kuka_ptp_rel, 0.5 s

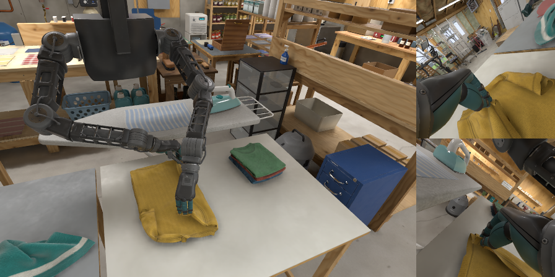R joints 49 24 -81 90 84 -32 -38, 437 118 36, 2 32 -95, 7 94 32, 0, tips 14 42 125, 22 51 126, 5 50 125, -13 47 122. L joints 63 11 -74 47 61 -34 5, 735 26 56, 13 -9 -99, -84 52 -15, 0, tips 14 -43 124, 22 -50 126, 3 -47 125, -13 -47 122. Torso joints 379. Base. Camera 1238 -170 740, -72 40 -57, 45 89 5

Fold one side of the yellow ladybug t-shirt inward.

R: PTP_REL {A1 -2.39, A2 1.60, A3 1.50, A4 -0.09, A5 4.26, A6 1.00, A7 -6.11}
L: PTP_REL {A1 -1.32, A2 -2.53, A3 -0.19, A4 -3.56, A5 -2.29, A6 2.83, A7 1.74}
